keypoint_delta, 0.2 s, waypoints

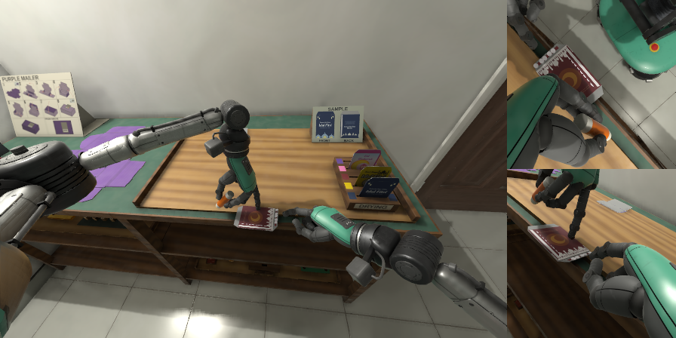R 88 437 225, -46 88 12, -36 -31 88, 0, tips 32 78 94, 29 109 121, 5 40 64, -10 37 59, -22 37 55. L -103 376 301, -63 77 -3, -74 -59 33, 12, tips 16 -32 124, 21 -59 127, 4 -58 126, -21 -137 105, -20 -37 55. Base. Head 18 29. Camera 1204, -5 67 74, 100 7 0

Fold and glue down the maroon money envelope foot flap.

R499500501500501500500501500t500500500i500500500m500500500r500500500l500499500 L500507501503500495485487503t501489497i499508497m500505498r498504503l500501501 B500500500
